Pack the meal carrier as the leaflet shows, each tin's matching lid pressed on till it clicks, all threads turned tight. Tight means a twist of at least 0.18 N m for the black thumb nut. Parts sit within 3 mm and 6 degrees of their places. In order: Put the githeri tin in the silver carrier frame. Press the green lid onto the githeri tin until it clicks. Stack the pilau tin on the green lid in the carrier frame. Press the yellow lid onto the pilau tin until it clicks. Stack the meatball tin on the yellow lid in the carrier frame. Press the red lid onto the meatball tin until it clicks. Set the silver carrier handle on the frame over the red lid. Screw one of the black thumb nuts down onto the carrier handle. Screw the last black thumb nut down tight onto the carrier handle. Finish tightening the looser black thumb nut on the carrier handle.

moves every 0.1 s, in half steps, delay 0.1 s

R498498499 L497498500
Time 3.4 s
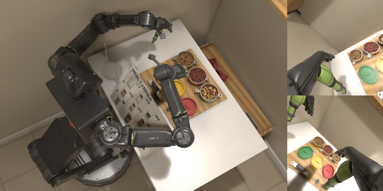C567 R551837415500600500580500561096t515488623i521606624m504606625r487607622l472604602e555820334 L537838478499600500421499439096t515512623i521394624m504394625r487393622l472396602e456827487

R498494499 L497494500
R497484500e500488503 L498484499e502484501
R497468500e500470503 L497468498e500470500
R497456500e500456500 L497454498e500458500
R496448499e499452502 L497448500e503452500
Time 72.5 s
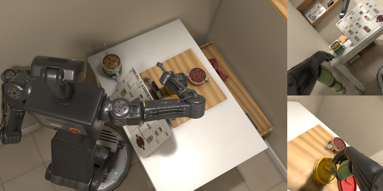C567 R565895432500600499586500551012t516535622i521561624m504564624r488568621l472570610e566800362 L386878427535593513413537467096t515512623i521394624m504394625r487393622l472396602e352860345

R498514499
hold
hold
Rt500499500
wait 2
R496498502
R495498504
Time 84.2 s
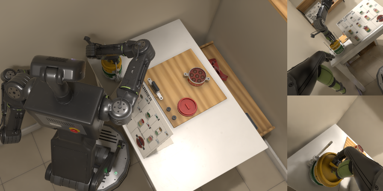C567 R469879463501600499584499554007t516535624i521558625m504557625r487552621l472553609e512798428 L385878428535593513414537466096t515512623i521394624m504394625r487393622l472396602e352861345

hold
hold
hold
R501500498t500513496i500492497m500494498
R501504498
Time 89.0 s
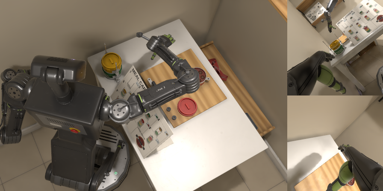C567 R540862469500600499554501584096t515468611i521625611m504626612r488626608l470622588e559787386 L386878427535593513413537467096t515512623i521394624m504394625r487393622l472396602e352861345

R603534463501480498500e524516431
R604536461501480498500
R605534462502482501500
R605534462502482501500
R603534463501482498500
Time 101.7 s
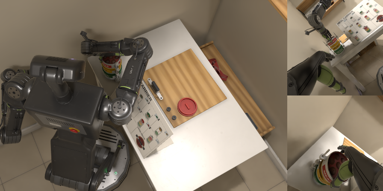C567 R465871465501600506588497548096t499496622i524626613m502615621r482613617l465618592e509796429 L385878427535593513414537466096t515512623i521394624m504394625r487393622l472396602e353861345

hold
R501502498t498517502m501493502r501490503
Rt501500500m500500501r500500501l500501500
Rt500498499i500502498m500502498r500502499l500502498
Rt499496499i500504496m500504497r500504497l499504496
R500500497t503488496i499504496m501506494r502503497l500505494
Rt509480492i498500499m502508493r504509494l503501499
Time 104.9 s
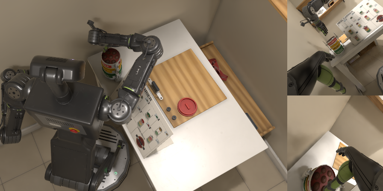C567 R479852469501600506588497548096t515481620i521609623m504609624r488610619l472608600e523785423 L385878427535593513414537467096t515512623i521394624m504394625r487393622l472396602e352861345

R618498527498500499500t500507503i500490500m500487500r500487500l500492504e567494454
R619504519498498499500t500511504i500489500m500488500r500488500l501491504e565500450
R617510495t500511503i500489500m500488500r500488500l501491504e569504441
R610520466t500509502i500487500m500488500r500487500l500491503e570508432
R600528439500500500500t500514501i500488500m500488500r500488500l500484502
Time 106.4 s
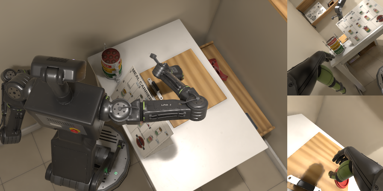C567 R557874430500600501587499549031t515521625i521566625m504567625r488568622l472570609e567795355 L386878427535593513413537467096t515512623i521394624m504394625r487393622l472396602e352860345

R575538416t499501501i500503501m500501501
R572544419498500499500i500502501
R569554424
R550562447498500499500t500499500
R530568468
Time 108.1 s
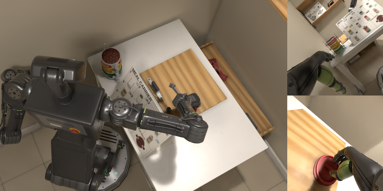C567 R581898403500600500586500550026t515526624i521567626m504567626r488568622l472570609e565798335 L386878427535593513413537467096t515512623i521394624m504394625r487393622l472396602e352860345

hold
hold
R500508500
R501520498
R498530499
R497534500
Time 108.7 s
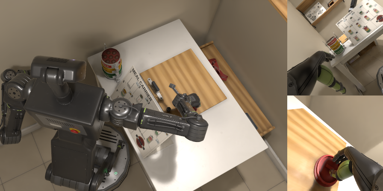C567 R581900403500600500586500550026t515526624i521567626m504567626r488568622l472570609e565798337 L386878427535593513413537467096t515512623i521394624m504394625r487393622l472396602e352860345

R499526502e501510520
R500516500e500508510
Re499504504
hold
hold
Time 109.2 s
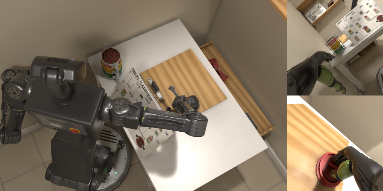C567 R581906403500600500586500550026t515526624i521567625m504567626r488568622l472570609e566800342 L386878427535593513413537467096t515512623i521394624m504394625r487393622l472396602e352860345

hold
Rt500505500i500495500m500494500r500495500l500495500
hold
Rt500505500i500494500r500495500l500495500
Rt500505500i500494500m500494500r500495500l500495500
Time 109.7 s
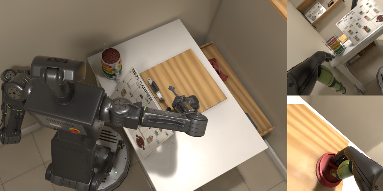C567 R581906403500600500586500550018t515529625i521563626m504562626r488563622l472566609e566800342 L386878427535593513413537467096t515512623i521394624m504394625r487393622l472396602e352860345

Rt500505500i500494500m500494500r500495500l500495500
Rt500506500i500494500m500494500r500495500l500495500
Rt500507499i500494499m500499499r500495500l500495500
Rt500503499i500498499m500498499r500493500l500493500
Rt501508497i500496498m500497498r500493500l500493500
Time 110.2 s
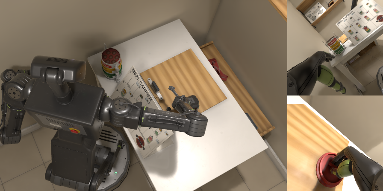C567 R581906403500600500586500550010t515532625i521557626m504557626r488556622l472558609e566800342 L386878427535593513413537467096t515512623i521394624m504394625r487393622l472396602e352860345

Rt501513496i499494498m501495499
Rt502516495i499492497m501495498r500498500
Ri499492497
R499496502m500495498
R499486502
R499468502t501515495
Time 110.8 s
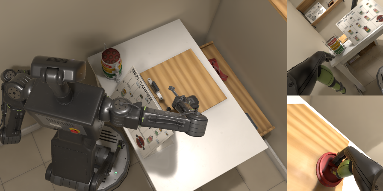C567 R581906403500600499586500550007t515534624i521556625m504557626r488551622l472552609e566800341 L386878427535593513413537467096t515512623i521394624m504394625r487393622l472396602e352860345

R497450500
R498446499
R497456500
R497474500
R499488502
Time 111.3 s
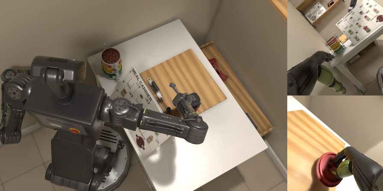C567 R581896403501600500586500550007t515535624i521557625m504557626r488551622l472552609e565797333 L386878427535593513413537467096t515512623i521394624m504394625r487393622l472396602e352860345

hold
hold
hold
R495482504
R490462510
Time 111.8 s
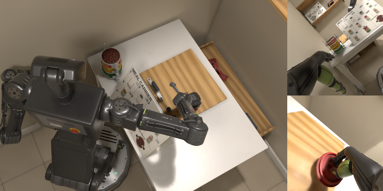C567 R581894403500600500586500550007t515535624i521557625m504557626r488551622l472552609e564797332 L386878427535593513413537467096t515512623i521394624m504394625r487393622l472396602e352860345

R470446532
R448438556
R431442576
R424450583
R423456585t500514496i500491497r500499499
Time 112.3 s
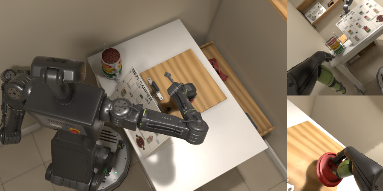C567 R571881414501600500587500550007t515535624i521557625m504557626r488551622l472552609e565797336 L386878427535593513413537467096t515512623i521394624m504394625r487393622l472396602e352860345

R424456583
R425456582
R422456582
R422458582
R424456583500498500500e480488608
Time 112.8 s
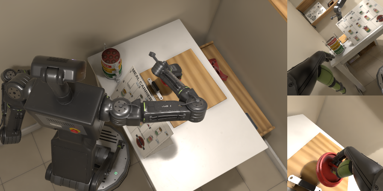C567 R551870436500600500587500550007t515534625i521556626m504557626r487550621l472552609e566799361 L386878427535593513413537467096t515512623i521394624m504394625r487393622l472396602e352860345

R425456582
R425454582
R423456580
R422456582
R421458576
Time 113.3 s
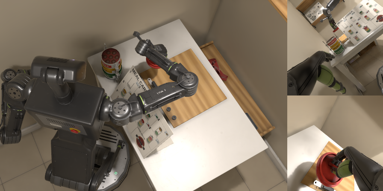C567 R531859459501600500586500550007t515534625i521556626m504557626r488550621l472552609e558796389 L386878427535593513413537467096t515512623i521394624m504394625r487393622l472396602e352861345

R416458570e438484584
R404466549e433484577
R392474524e433486567
R387488491
R386494468e443490545
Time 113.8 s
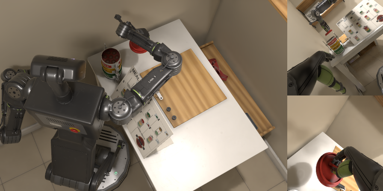C567 R506850475500600500586500550007t515534625i521556626m504557626r488550621l472552609e541793411 L386878428535593513414537466096t515512623i521394624m504394625r487393622l472396602e352861345

R387496459e434460544
R392500458e423442543
R406502463e426454536
R422500469e434466527
R447500477e454478516
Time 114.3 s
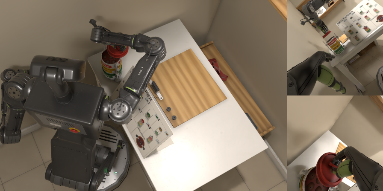C567 R477849466501600501586499550007t515534625i521556626m504557626r488550621l472552609e522784423 L385878427535593513414537466096t515512623i521394624m504394625r487393622l472396602e352860345

R470498484
R489498492
hold
R501498498
hold
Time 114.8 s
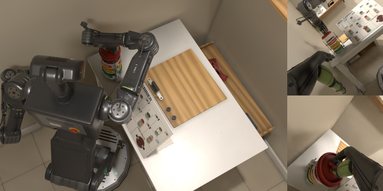C567 R468850463500600500586499550007t515534625i521556626m504557626r488550621l472552609e515781426 L385878427535593513414537467096t515512623i521394624m504394625r487393622l472396602e352860345

hold
hold
R503498495
R505498493
hold
hold
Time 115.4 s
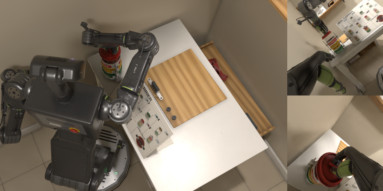C567 R469850463500600500586500550007t515534625i521556626m504557626r488550621l472552609e515781425 L385878427535593513414537466096t515512623i521394624m504394625r487393622l472396602e352860345

hold
R501508498
R502518497
R502532497
R504538498500502500500
R504536498
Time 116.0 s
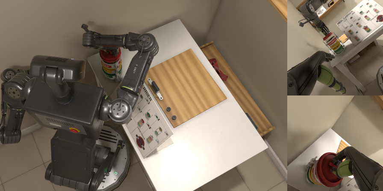C567 R469855462500600500586499550007t515534625i521556626m504557626r488550621l472552609e515784426 L385878427535593513414537467096t515512623i521394624m504394625r487393622l472396602e352860345

R502528497
R502520497
R501514498
R501512498
R501514498
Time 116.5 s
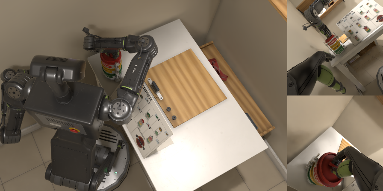C567 R469862463501600500587499550007t515534625i521556626m504557626r488550621l472552609e515788427 L385878427535593513414537466096t515512623i521394624m504394625r487393622l472396602e352860345

R501516498
R502516497e493504503
R502524497
R502530497
R502532497t502515495
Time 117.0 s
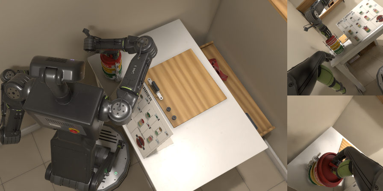C567 R469863463500600501587499550007t515535624i521556626m504557625r488550621l472552609e514789427 L385878427535593513414538467096t515512623i521394624m504394625r487393622l472396602e352860345

R504534498
hold
R504536498
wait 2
R504524498
R504514498
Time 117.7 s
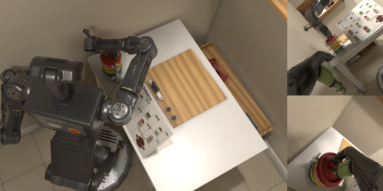C567 R469863463500600502587499550007t515534624i521556625m504557625r488550621l472552609e514789427 L385878427535593513414538467096t515512623i521394624m504394625r487393622l472396602e352860345

R502506497
R502496497
R502488497
R502482497
hold
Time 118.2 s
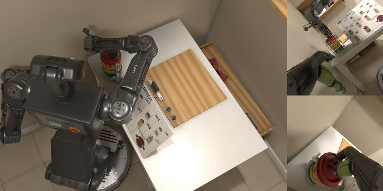C567 R469863463500600500587500550007t515535624i521557626m504557626r488550621l472552609e514789427 L385878428535593513414537466096t515512623i521394624m504394625r487393622l472396602e352860345

R501490498
hold
R501494498
hold
hold
R502500497
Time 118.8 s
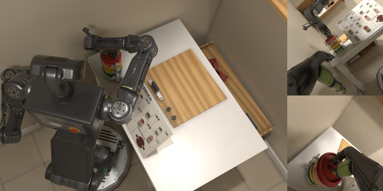C567 R469862463500600500587500550007t515535624i521557626m504557626r488550621l472552609e515788427 L385878428535593513414537466096t515512623i521394624m504394625r487393622l472396602e352860345

R501504498
R501506498
R501504498
R502500497
hold
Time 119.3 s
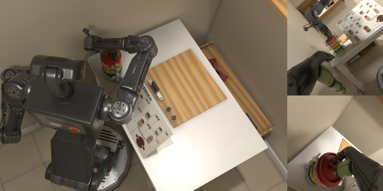C567 R469863463500600500587500550007t515534624i521556626m504557626r488550621l472552609e514789427 L385878427535593513414537466096t515512623i521394624m504394625r487393622l472396602e352860345

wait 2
Rt500511497i499494498m500496498
Rt500504499i500498499m500498499
Rt500499500i500501500m500501500r500501500l500501500
Rt500497500i500503500m500504500r500504500l500504500
Rt500495500i500505500m500506500r500506500l500506500
Rt500491500i500510500m500510500r500513500l500515500
Rt500494500
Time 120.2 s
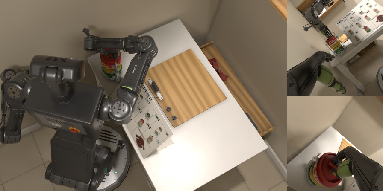C567 R469863463501600500587499550014t515531625i521559626m504560626r488553621l472555609e515789427 L385878427535593513414537467096t515512623i521394624m504394625r487393622l472396602e352860345

Rt500498500r500510500
Rr500506501l501505500
hold
R500496497
R500490497i500499500
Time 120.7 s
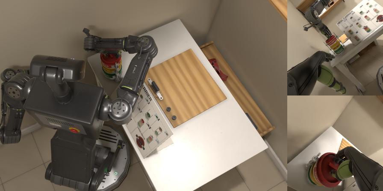C567 R469863463500600500587499550027t515526625i521568626m504568626r488567622l473569609e515789427 L385878427535593513414537466096t515512623i521394624m504394625r487393622l472396602e352860345

R501482498
R502468497
R502456497e503470495
R502456497
R501462498
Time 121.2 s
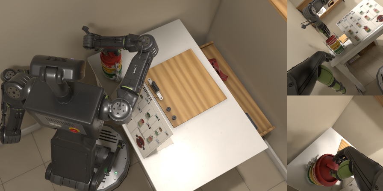C567 R469857462500600500587500550026t515526625i521567626m504568626r488567622l473570609e515785426 L385878428535593513414537466096t515512623i521394624m504394625r487393622l472396602e352860345

R501476498
hold
hold
R513498502500490500500t500496500i500504500m500503500r500504500l500504500
R525498506500478500500
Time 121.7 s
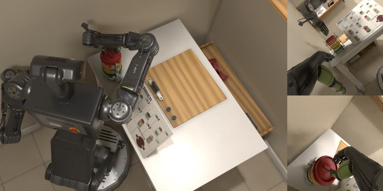C567 R469852463500600500587500550026t515526625i521567626m504568626r488567622l473570609e516782426 L385878427535593513414537467096t515512623i521394624m504394625r487393622l472396602e352860345

R547498514502460501500
R565498522502442501500e586482451
R576498524500434500500
R576498524500432500500
R573498525502432501500
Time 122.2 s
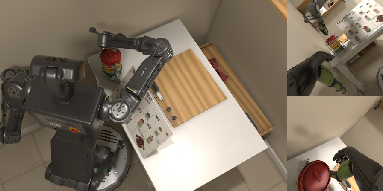C567 R482852467501600500560500580034t515522625i521571626m504571626r488571622l473574609e533780416 L385878427535593513414537467096t515512623i521394624m504394625r487393622l472396602e352860345

R575496526502432501500e578500421
R573498525502432501500
R571498521500434500500
R562502512500438500500
R554504504502442501500e525494459
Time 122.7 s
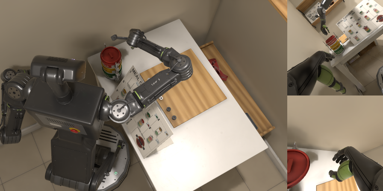C567 R502852474501600499501501600034t515522625i521571626m504571626r488571622l473574609e552781396 L386878427535593513414537466096t515512623i521394624m504394625r487393622l472396602e352860345

R547508496502446501500
R541508487502448501500
R537514479502446501500e525552469
R536520467503438500500e525566464
R536526452501432498500
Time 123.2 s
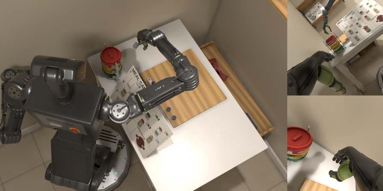C567 R514855472500600500452500588034t515522625i521571626m504571626r488571622l473574609e558785387 L385878427535593513413537467096t515512623i521394624m504394625r487393622l472396602e352860345

R533530443500432500500
R528532436500432500500
R526534435501430498500
R527532438501432498500
R525534437500432500500e499516502
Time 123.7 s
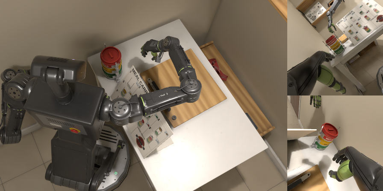C567 R523864457500600500410500543034t515522625i521571626m504571626r488571622l473574609e562798379 L386878427535593513413537467096t515512623i521394624m504394625r487393622l472396602e352860345

R526536435500430500500e498510503
R526536435500430500500
R527536438498432499500
R523538443500432497500
R520546451500436497500
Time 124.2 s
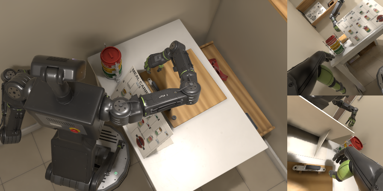C567 R530873440499600500402500481034t515522625i521571626m504571626r488571622l473574609e562802379 L386878427535593513413537466096t515512623i521394624m504394625r487393622l472396602e352860345

R515556462500456497500e494518513
R511562474498480499500e494516508
R505550486500492500500
R502532494
R498514499
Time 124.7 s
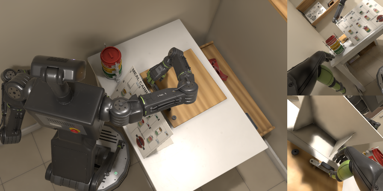C567 R534888431500600500414500449034t515522625i521571626m504571626r488571622l473574609e560807382 L386878427535593513413537467096t515512623i521394624m504394625r487393622l472396602e352860345

hold
R498498499
hold
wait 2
R497498500
hold
